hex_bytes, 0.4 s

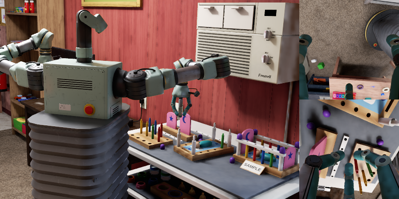R 168 498 1853, 1 100 0, -93 1 -38, 21, tips 0 -18 147, 16 10 147, -16 9 147. L -531 381 1969, 0 100 0, 97 0 -26, 142, tips 0 82 147, 71 -41 147, -71 -41 147. Base. Camera 669, 1 23 97, 100 -2 0

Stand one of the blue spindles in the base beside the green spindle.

422A288A97F67F6530DB78008008008008008008008008008047FE802800800800000800800800800800800800800800800800800
